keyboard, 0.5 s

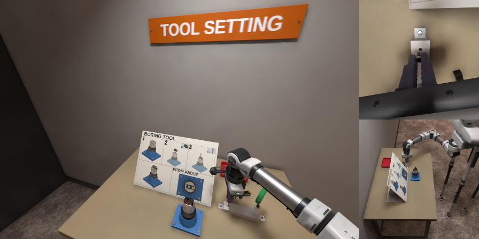R 221 563 404, 0 100 0, 10 0 99, 9. Base. Camera 639, 0 41 91, 100 0 0

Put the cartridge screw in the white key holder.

> f5 w1 x8
